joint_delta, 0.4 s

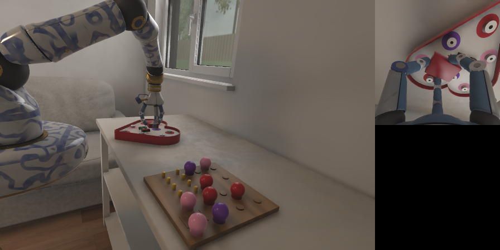R joints -2 56 52 90 -49 59 -24, 485 300 88, 0 0 -100, -4 100 0, 44, tips 0 -25 146, 29 16 146, -27 16 146. Torso joints 535. Camera 287 -603 352, 36 89 -27, 93 -36 8

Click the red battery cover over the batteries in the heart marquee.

R417533498447487516471485t500513494i479491492m521492492
